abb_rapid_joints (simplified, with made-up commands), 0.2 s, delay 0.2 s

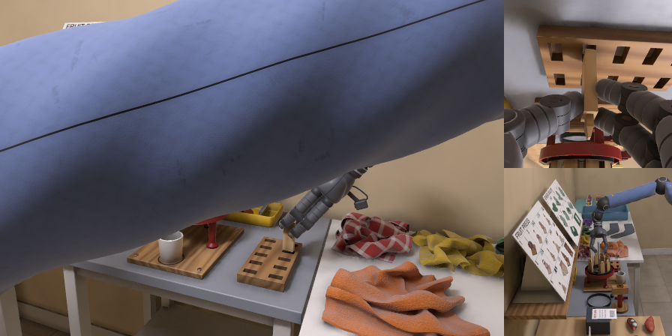R joints 121 46 -126 93 -55 54 -51, 778 -245 91, -22 57 -79, -95 -31 4, 7, tips 0 -14 176, 15 16 178, -15 14 178. Torso joints 453. Base. Camera 141 -580 395, 79 56 -24, 59 -81 3
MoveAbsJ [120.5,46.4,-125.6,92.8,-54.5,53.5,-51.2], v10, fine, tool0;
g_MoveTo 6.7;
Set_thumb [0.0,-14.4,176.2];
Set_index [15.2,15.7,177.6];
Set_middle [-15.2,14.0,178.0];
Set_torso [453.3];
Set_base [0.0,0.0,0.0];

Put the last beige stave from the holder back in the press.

MoveAbsJ [123.6,47.7,-121.0,99.4,-56.9,45.0,-33.4], v200, fine, tool0;
g_MoveTo 0.0;
Set_thumb [0.0,-0.7,170.1];
Set_index [15.2,5.0,173.7];
Set_middle [-15.2,3.0,173.8];
